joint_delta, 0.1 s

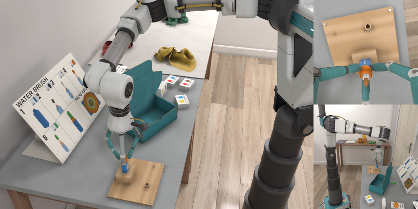R joints 82 36 -105 86 -96 70 -148, 525 -124 104, 0 -1 -100, 94 35 0, 23, tips 0 -17 200, 16 9 199, -15 9 199. Torso joints 469. Base. Camera 601 629 893, -20 -78 -60, -97 25 0

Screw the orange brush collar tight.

R500500500500500500501491t500505498i494496498m507496498 B500500500
